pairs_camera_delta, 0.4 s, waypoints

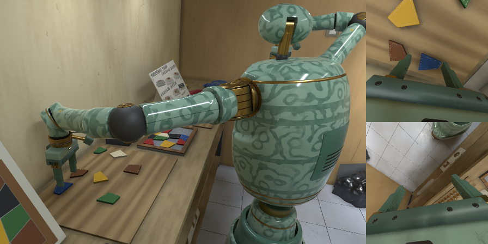R 464 -248 1300, -4 92 40, -77 22 -60, 110. L -382 177 874, -3 91 40, -12 40 -91, 71. Base. Camera 585, 4 -92 -40

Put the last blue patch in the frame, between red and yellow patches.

R: position x=+0 y=+0 z=+0 | L: position x=-11 y=+11 z=-10 rotation rx=-0.1 ry=-0.5 rz=+0.4
